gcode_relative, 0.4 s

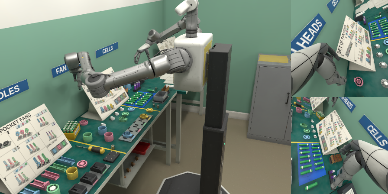R 572 -499 288, 0 0 -100, 71 71 0, 104, tips 9 -10 133, 25 112 135, 6 113 135, -11 113 131. L 748 135 281, -1 -1 -100, -53 85 0, 41, tips 12 -11 134, 17 -91 136, 7 -47 80, -11 -44 71. Base. Camera -268 1404 863, 37 -84 -40, -92 -39 -4

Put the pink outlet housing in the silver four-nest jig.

T2 G91 G1 X14.3 Y15.4 Z-106.0 A0.1 B-0.1 C-1.1 S41.4
